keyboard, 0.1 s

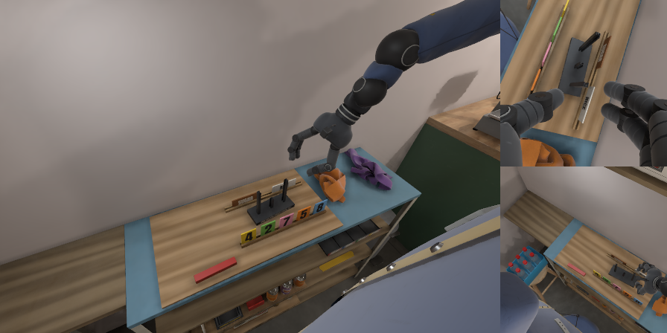R 165 467 529, -47 88 0, -62 -33 71, 48, tips 0 -36 176, 15 34 178, -15 34 178. Camera 701, -1 68 74, 100 1 0

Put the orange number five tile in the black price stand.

> d4 f18 s11 k4 e4 x1
